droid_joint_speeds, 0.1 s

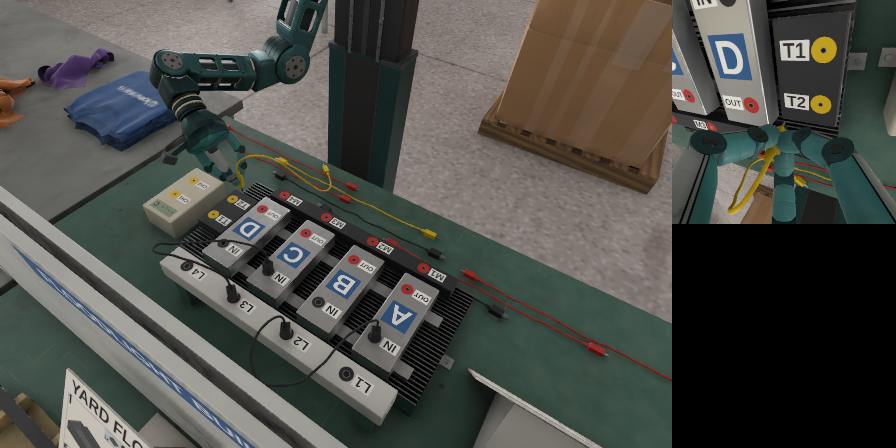R joints 22 17 89 60 -101 125, 462 -1 160, -11 40 -91, -57 -77 -27, 1, tips 0 -13 150, 1 0 149, -11 7 150. Torso joints 811. Base. Camera 918 548 769, -57 -36 -74, -55 83 3

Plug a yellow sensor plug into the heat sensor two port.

[0.14, 0.03, -0.31, -0.12, 0.19, -0.08, 0.84, 0.000, 0.006, -0.011, 0.010, 0.000, 0.010, 0.000, 0.000, 0.000, 0.000, 0.000, 0.000, 0.00]
